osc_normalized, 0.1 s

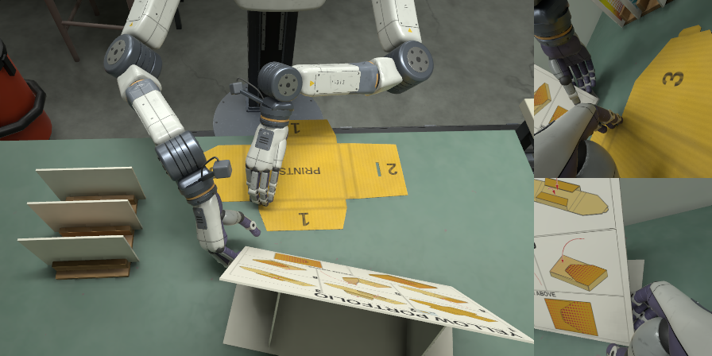R 759 -97 53, 4 73 -68, 92 -30 -26, 32, tips 15 23 124, 21 71 126, 4 70 125, -12 70 122, -27 73 109. L 588 -55 13, 12 22 -97, -86 52 1, 96, tips 17 8 123, 21 -105 124, 4 -107 125, -13 -107 121, -28 -104 102. Camera 1067 -108 832, -50 5 -86, 5 100 3

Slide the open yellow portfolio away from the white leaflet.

[0.000, 0.000, 0.000, 0.000, 0.000, 0.000, 0.33, 0.000, 0.000, 0.000, 0.000, 0.000, 0.000, 0.000, 0.000, 0.000, 0.000, 0.000, 0.000, 0.000, 0.000, 0.000, 0.000, 0.000, 0.000, 0.000, 0.000, 0.000, -0.98, 0.000, 0.000, 0.000, 0.000, 0.000, 0.000, 0.003, 0.006, 0.003, 0.000, 0.000, 0.000, 0.000, 0.000, 0.000]
